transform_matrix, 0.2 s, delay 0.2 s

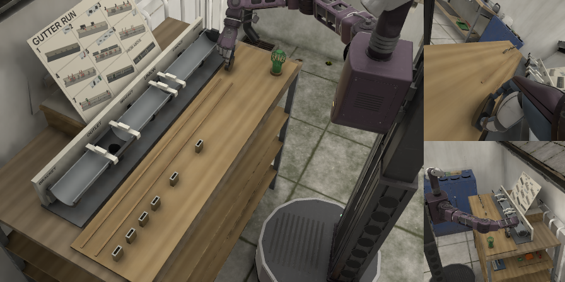R 511 -291 62, -1 0 -100, 6 100 0, 27, tips 13 12 105, 13 66 105, 6 36 63, -8 34 55, -18 33 50. Base. Camera 203 1005 1116, 18 -63 -75, -96 -29 2
matrix: -0.998 0.063 -0.010 0.511 0.063 0.998 0.003 -0.291 0.010 0.002 -1.000 0.062; gripper: 0.027; thumb: 0.013 0.012 0.105; index: 0.013 0.066 0.105; middle: 0.006 0.036 0.063; ring: -0.008 0.034 0.055; little: -0.018 0.033 0.050
base: 0.000 0.000 0.000

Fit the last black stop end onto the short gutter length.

matrix: -0.998 0.063 -0.010 0.512 0.063 0.998 0.002 -0.291 0.010 0.002 -1.000 0.061; gripper: 0.017; thumb: 0.013 0.018 0.105; index: 0.013 0.058 0.106; little: -0.018 0.032 0.049
